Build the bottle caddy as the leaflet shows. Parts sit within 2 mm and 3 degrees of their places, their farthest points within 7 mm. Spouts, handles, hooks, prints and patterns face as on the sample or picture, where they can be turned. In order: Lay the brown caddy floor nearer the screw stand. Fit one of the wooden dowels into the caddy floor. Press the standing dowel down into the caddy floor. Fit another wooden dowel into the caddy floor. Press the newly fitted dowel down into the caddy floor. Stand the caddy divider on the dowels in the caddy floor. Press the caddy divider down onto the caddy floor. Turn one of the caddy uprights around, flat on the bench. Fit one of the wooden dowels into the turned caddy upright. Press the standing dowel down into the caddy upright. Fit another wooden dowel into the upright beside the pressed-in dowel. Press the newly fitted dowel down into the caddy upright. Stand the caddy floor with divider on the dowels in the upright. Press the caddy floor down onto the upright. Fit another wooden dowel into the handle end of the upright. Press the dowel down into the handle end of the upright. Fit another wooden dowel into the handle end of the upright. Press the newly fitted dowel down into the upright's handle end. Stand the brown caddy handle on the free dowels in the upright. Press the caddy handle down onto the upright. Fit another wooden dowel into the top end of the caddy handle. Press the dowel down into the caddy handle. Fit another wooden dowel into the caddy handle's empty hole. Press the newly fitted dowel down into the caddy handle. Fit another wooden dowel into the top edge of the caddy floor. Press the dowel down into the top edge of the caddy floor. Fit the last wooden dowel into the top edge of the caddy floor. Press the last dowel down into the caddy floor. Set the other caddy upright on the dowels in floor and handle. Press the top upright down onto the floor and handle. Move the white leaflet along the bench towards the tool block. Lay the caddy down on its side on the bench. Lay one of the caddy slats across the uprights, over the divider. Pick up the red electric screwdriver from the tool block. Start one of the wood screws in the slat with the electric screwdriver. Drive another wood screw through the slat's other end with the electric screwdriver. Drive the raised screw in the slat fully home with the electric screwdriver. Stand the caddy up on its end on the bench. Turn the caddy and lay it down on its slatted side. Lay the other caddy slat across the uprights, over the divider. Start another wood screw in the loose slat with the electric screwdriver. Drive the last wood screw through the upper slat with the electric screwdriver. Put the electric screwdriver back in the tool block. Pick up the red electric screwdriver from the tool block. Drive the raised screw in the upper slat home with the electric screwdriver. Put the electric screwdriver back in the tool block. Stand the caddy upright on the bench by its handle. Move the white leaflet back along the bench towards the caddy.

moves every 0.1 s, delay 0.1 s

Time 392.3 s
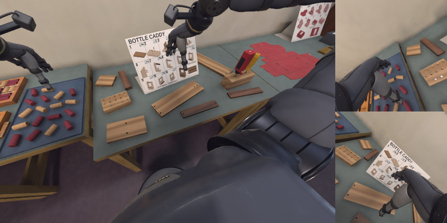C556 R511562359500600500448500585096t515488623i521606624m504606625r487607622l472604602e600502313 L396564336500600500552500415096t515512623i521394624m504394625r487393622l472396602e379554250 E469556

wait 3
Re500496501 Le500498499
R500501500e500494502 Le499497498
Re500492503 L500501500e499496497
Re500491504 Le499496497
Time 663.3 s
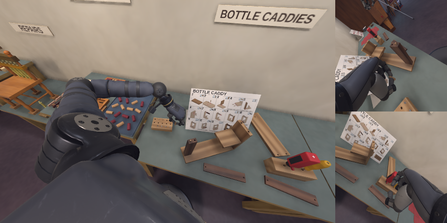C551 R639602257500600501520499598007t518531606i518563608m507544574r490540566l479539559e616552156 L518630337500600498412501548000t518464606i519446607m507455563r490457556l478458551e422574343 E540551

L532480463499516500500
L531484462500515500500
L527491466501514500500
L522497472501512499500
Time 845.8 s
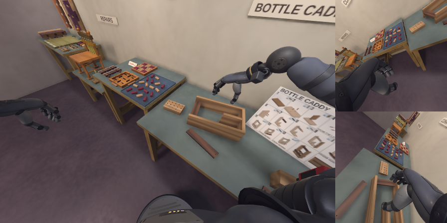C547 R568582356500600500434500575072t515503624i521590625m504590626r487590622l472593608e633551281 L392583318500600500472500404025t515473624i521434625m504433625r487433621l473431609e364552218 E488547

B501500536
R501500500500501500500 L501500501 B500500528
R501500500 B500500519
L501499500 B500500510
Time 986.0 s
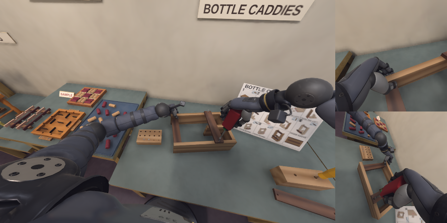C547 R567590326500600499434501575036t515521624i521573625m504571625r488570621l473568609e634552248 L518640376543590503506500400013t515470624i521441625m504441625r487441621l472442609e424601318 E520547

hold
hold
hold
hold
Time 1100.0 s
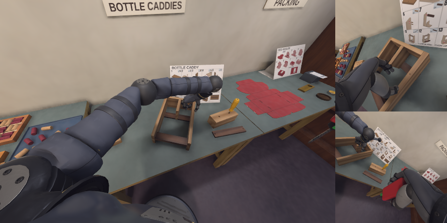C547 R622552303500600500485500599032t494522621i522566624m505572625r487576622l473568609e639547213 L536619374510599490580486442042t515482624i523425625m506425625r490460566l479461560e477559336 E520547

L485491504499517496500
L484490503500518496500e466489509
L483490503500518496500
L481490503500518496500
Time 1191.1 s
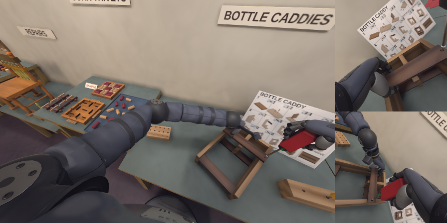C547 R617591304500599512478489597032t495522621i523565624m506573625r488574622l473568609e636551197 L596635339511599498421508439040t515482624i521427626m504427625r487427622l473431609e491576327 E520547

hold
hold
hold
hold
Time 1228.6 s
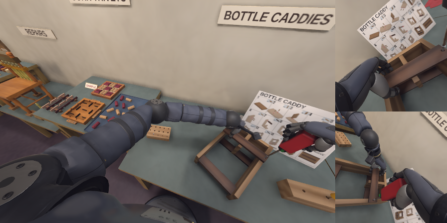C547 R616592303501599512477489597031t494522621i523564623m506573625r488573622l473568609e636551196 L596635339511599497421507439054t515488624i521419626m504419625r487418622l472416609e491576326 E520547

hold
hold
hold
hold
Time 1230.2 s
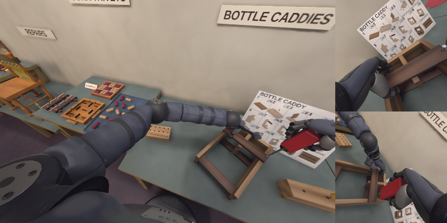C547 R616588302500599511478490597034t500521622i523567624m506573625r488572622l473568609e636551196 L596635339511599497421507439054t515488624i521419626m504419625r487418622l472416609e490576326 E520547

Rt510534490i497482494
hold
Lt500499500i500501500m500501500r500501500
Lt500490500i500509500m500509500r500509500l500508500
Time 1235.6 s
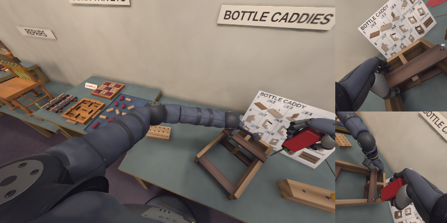C547 R616588302500599511478490597032t494522621i522566624m506573625r488573622l473568609e636551196 L594635338511599497422507438058t515490624i521417625m504417625r487417621l472414609e489579326 E520547

hold
hold
Rt513532492i499484494m499486495 L499496500
L498493500
L496486501
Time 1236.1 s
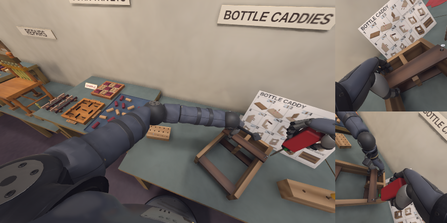C547 R616588302500599511478490597032t495522621i523565624m506573625r488573622l473568609e636551196 L594634338511599497422507438058t515490624i521417625m504417625r487417621l473414609e488578327 E520547

R498499500 L492481501
R494499502500499500500i498486495 L484477503
R487500504499497501500 L474476505500499501500
R476501509498494502500 L462479507e466487518
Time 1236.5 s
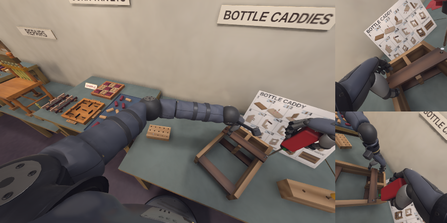C547 R613588303499599510476490597032t495522621i523565624m506573625r488573622l473568609e636551198 L587625339511599498422507438058t515490624i521417625m504417625r487417621l473414609e481574331 E520547

R466502514498491503500 L454483509500499501500
R457502519498489504500e507507536 L448487510500500502500
R452503521497488504500e506505543 L447488510500500502500
R450504521497487504500 L447489509
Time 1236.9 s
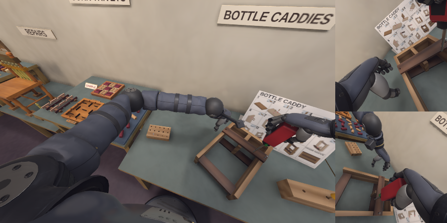C547 R596590310492600506462492592032t495522621i523565624m506573625r488573622l473568609e639554212 L567618343509600499423506437058t515490624i521417625m504417625r487417621l473414609e462570338 E520547

R450504520497488504500 L447490509
R451504520498489503500 L447489510500500501500
R451505519499489502500 L447488510500499502500e450487499
R450505519499489502500 L448487510e451484496
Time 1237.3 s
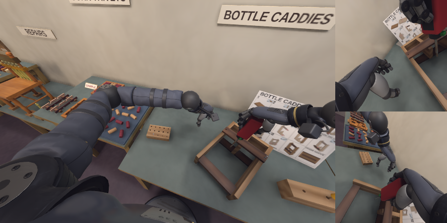C547 R575592319487599500447493584032t495522621i523565624m506573625r488572622l473568609e638558233 L544613347508600499423506436058t515490624i521417625m504417625r487417621l473414609e440566338 E520547

R450505519499490501500 L448487509499500502500
R450506518499491501500 L448486509499500502500
R450507518499491501500e481504547 L448486509500499502500
R450506518500492501500 L448486509
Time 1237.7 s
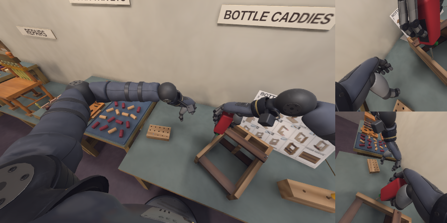C547 R553595327486599496435494576032t495522621i523565624m506573625r488571622l473568609e631561254 L522607351506600499424504436058t515490624i521417625m504417625r487417621l473414609e419561333 E520547

R450506517501493500500 L449485509
R449507516501493501500 L449485509500500502500
R449508516502494501500 L449485509
R450508516502495501500 L449486510500499502500e462486471
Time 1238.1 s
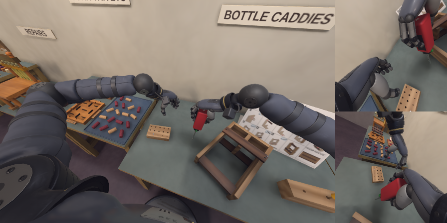C547 R532599334485599495428493569032t495522621i523565624m506573625r488571622l473568609e619565272 L500601355504600499424503435058t515490624i521417625m504417625r487417621l473414609e400557323 E520547

R450508515502496501500 L449486510
R449508515503496501500e465503531 L448485509
R449508515503497500500 L448485509500500501500
R449507515503498499500 L448485509500499502500
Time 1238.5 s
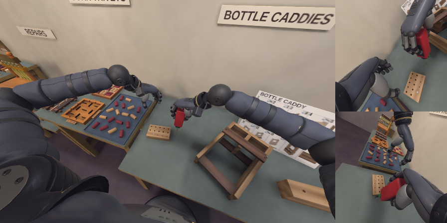C547 R510603341485599497424490564032t495522621i523565624m506573625r488571622l473568609e604567286 L477595360503600500424502435058t515490624i521417625m504417625r487417621l473414609e386553309 E520547

R449507515503498499500 L450486509
R450509515503498498500t514533492i498485495 L455487508
R452510514502499497500e454498520 L461489507500500501500
R458512512502499497500 L472492505
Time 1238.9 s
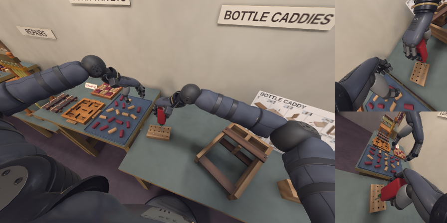C547 R488607347488599499422491562032t495522621i522566624m506573625r488571622l473568609e584567296 L458590363502600500425501434058t515490624i521417625m504417625r487417621l473414609e378551297 E520547

R466513511503499496500 L483495503500500501500
R478511508502500497500 L493498501
R489507504501500498500
R497503501501500499500
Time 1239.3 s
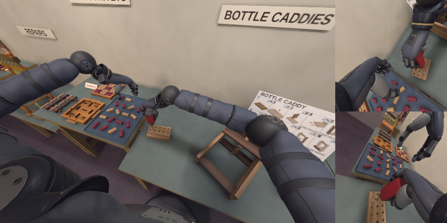C547 R478612351493600501421494561032t495522621i522566624m506573625r488571622l473568609e572568299 L453589364501600500425500434058t515490624i521417625m504417625r487417621l473414609e377551294 E520547

hold
R500499500 L501499499
R500499500
hold
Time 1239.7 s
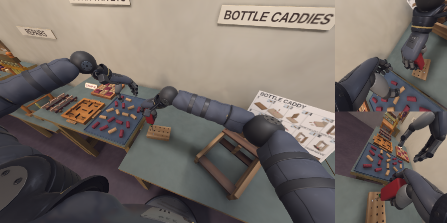C547 R477613351493600502421493561032t495522621i522566624m506573625r488571622l473568609e571568299 L453589364501600500425500434058t515490624i521417625m504417625r487417621l473414609e377551295 E520547

hold
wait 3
R501499499
hold
hold
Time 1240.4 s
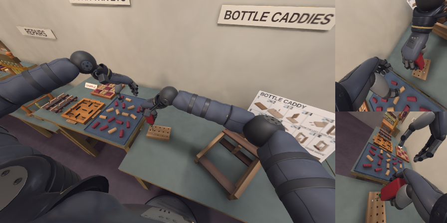C547 R477613351493600502421493561032t495522621i522566624m506573625r488571622l473568609e572568299 L453589364501600500425500434058t515490624i521417625m504417625r487417621l473414609e377551295 E520547

hold
R501501499
R501504499499500500500
R502507499498500500500
R501507498
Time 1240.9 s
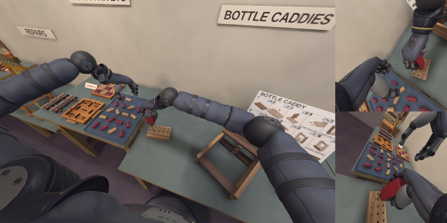C547 R478615351493600500421494561032t495522621i522566624m506573625r488571622l473568609e572569299 L453589364501600500425500434058t515490624i521417625m504417625r487417621l473414609e377551295 E520547

R501506499
R501505499
R501506499
R501508500
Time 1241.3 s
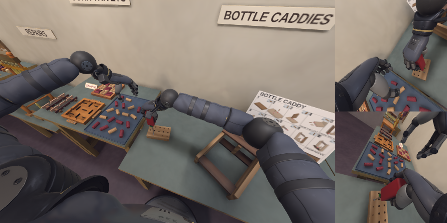C547 R478616351493600501421494561032t494522621i522565624m506573625r488571622l473568609e572570299 L453588364501600500425500434058t515490624i521417625m504417625r487417621l473414609e377551295 E520547

R501510501
R501511500
hold
R501510500498501500500
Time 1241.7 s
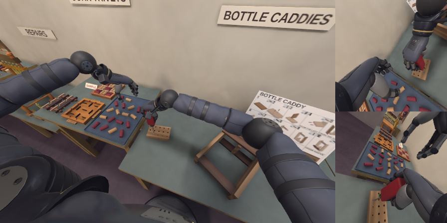C547 R478616351493600502421493561031t493523620i522565624m506573625r488572622l473568609e571571299 L453588364501600500425500434058t515490624i521417625m504417625r487417621l473414609e377551295 E520547

R502510500
hold
hold
hold
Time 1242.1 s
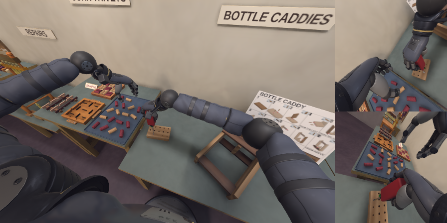C547 R478616351492600501421493561031t493523620i522565624m507573625r488572622l473568609e572571299 L453588364501600500425500434058t515490624i521417625m504417625r487417621l473414609e377551295 E520547

R501510500t517532492m498486495r500499500
hold
hold
R501506499
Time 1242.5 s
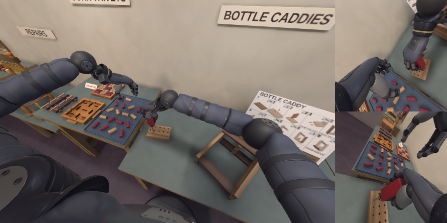C547 R478617351492600501421493561032t493523621i522565624m506573625r488572622l473568609e571571299 L453588364501600500425500434058t515490624i521417625m504417625r487417621l473414609e377551295 E520547

R501504499
R501501500
R501497500
R501493500
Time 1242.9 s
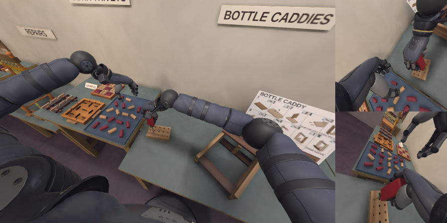C547 R478616351493600500421494561032t495522621i522566624m505573625r488571622l473568609e572571299 L453588364501600500425500434058t515490624i521417625m504417625r487417621l473414609e377551295 E520547

R500490500
R500489500
R500491499
R500494499
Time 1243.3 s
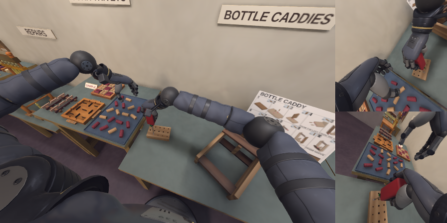C547 R478613351493600500421494561033t496522621i522566624m505573625r488571622l473568609e572569299 L453588364501600500425500434058t515490624i521417625m504417625r487417621l473414609e377551295 E520547

R500497500e500495501
R500498500
hold
Rt512533491
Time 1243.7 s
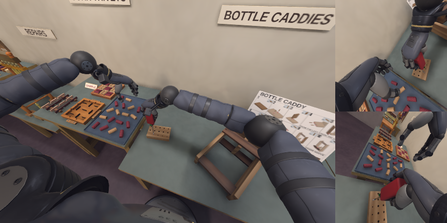C547 R478613351493600500421494561033t496522621i522566624m505573625r488571622l473568609e572568299 L453589364501600500425500434058t515490624i521417625m504417625r487417621l473414609e377551295 E520547

hold
hold
R500502499
R500505499500499499500
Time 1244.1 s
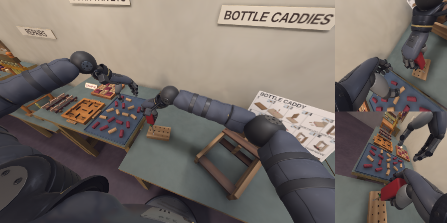C547 R478613351493600500421494561032t495522621i522566624m505573625r488571622l473568609e572568299 L453589364501600500425500434058t515490624i521417625m504417625r487417621l473414609e377551295 E520547

R499508498
R498508498
R499507499
R500505500
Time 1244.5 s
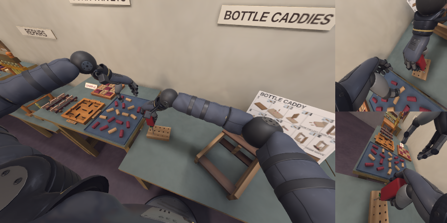C547 R477617350493600499421495561032t495522621i522566624m505573625r488571622l473568609e571570299 L453589364501600500425500434058t515490624i521417625m504417625r487417621l473414609e377551295 E520547

R501505500
R501506499
R501508499
R501509500
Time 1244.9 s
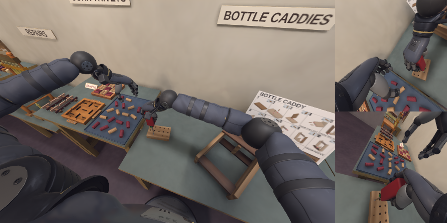C547 R477617350493600500421494560032t494523621i522565624m505573625r488572622l473568609e571571299 L453589364501600500425500434058t515490624i521417625m504417625r487417621l473414609e377551295 E520547

hold
hold
hold
hold
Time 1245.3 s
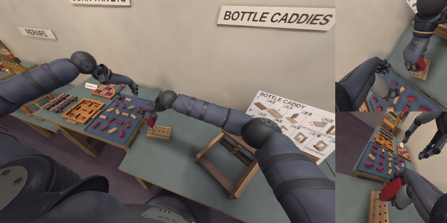C547 R477617351493600501421494560031t493523620i522565624m505573625r488572622l473568609e571571299 L453589364501600500425500434058t515490624i521417625m504417625r487417621l473414609e377551295 E520547

hold
hold
hold
R502508500
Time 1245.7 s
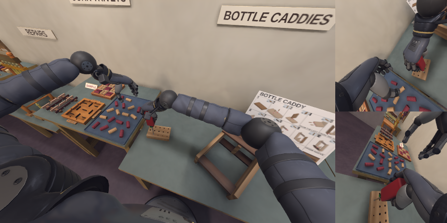C547 R477617351493600501421494560031t493523620i522565624m505573625r488572622l473568609e571571299 L453589364501600500425500434058t515490624i521417625m504417625r487417621l473414609e377551295 E520547

R502506500
R502503500t516532492
R501500500
R501496500
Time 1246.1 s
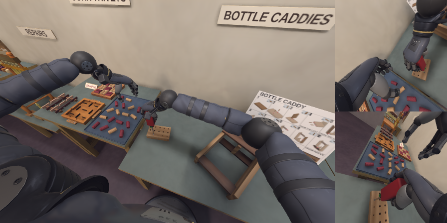C547 R477617350493600500421495561032t494523621i522565624m505573625r488572622l473568609e571570299 L453589364501600500425500434058t515490624i521417625m504417625r487417621l473414609e377551295 E520547

R501493500500500500500
R501490500
R500490499
R500492499
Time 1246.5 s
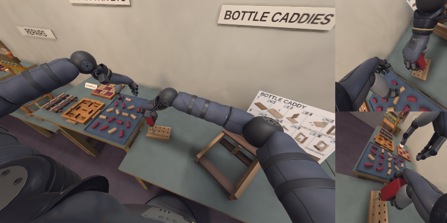C547 R477614350494600500421495561032t495522621i522566624m505573625r488571622l473568609e571569299 L453589364501600500425500434058t515490624i521417625m504417625r487417621l473414609e377551295 E520547

R500495499
hold
hold
hold
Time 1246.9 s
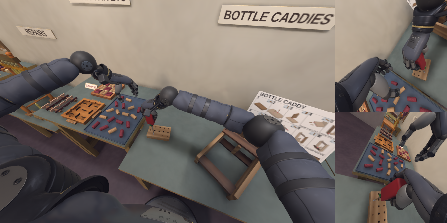C547 R477613350493600500421495561032t495522621i522566624m505573625r488571622l473568609e571568299 L453589364501600500425500434058t515490624i521417625m504417625r487417621l473414609e377551295 E520547

hold
hold
R500501500
R500504500
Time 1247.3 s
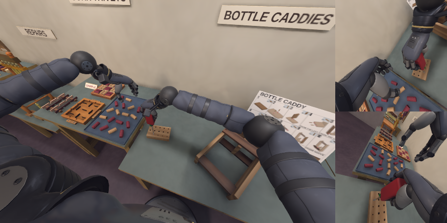C547 R477613350493600500421495561032t495522621i522566624m505573625r488571622l473568609e571569299 L453589364501600500425500434058t515490624i521417625m504417625r487417621l473414609e377551295 E520547

R499507500
R499508500
R500507500
R500505500
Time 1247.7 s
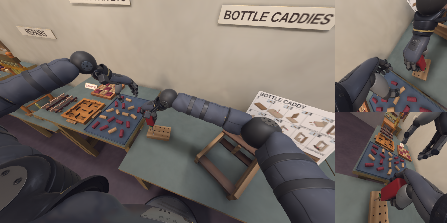C547 R477617350493600500421495560032t495522621i522566624m505573625r488571622l473568609e571571299 L453589364501600500425500434058t515490624i521417625m504417625r487417621l473414609e377551295 E520547

R501504499
R501506499499500500500
R501507500t513532491i499484494r500499500
R501509500
